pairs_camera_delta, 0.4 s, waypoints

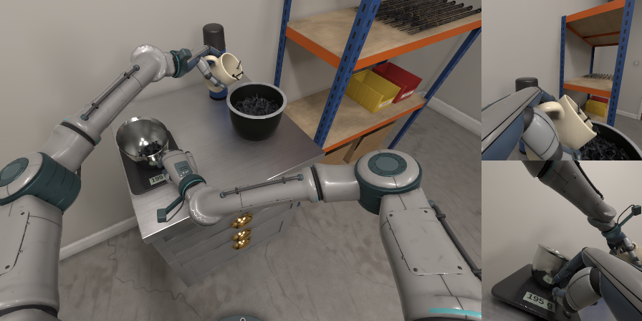R -212 20 644, -52 10 85, -26 -96 -5, 6, tips 15 37 122, 23 58 122, 6 58 123, -9 31 78, -18 32 70. L -48 -261 689, 73 34 59, -14 92 -36, 69, tips 14 -4 124, 20 -90 122, 3 -86 123, -13 -87 119, -28 -89 104. Camera 571, 0 -64 -77

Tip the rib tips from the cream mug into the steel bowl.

R: position x=+0 y=+0 z=-1 grip=-1 thumb thumb_x=+0 thumb_y=+0 thumb_z=+1 index index_x=+0 index_y=+0 index_z=+0 ring ring_x=+0 ring_y=+0 ring_z=-1 little little_x=+1 little_y=+0 little_z=+1 | L: position x=+54 y=-7 z=+19 rotation rx=+7.4 ry=-9.7 rz=+10.4 grip=-15 thumb thumb_x=+4 thumb_y=-54 thumb_z=-18 index index_x=+1 index_y=+29 index_z=-1 middle middle_x=+1 middle_y=+18 middle_z=-3 ring ring_x=+0 ring_y=+6 ring_z=+0 little little_x=+0 little_y=+0 little_z=+0
